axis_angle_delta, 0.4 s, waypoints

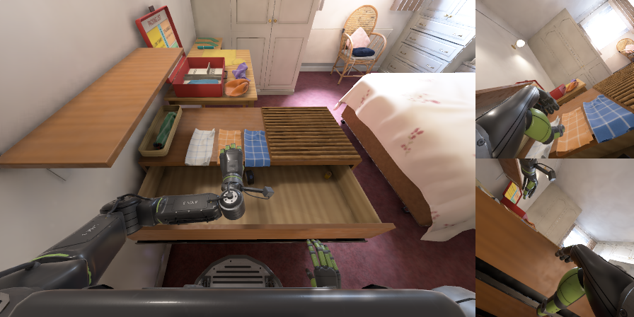R 190 -259 610, 77 0 -64, 64 0 77, 96, tips 15 -12 123, 21 106 124, 4 107 125, -12 106 122, -28 105 102. L 489 1 815, 72 -3 -69, -69 -7 -72, 30, tips 15 -25 124, 21 -69 125, 4 -69 126, -13 -70 122, -27 -71 109. Base. Head 0 50. Camera 96 0 1277, 64 0 -77, 0 -100 0

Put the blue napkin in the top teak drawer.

right position: -0.1 0.0 2.8; rotation: 0.39 -0.90 0.19 0.1; thumb: 0.0 0.0 0.0; index: 0.0 -0.1 0.0; middle: 0.0 0.1 -0.1; ring: 0.0 0.0 0.0; little: 0.0 0.0 0.0
left position: 0.0 -0.1 0.0; rotation: -0.31 0.86 -0.41 0.2; gripper: 2.9; thumb: 0.0 0.0 0.0; index: 0.0 0.0 0.0; middle: 0.0 0.0 0.0; ring: 0.0 0.0 0.0; little: 0.0 0.1 0.0
head: -0.1 0.0
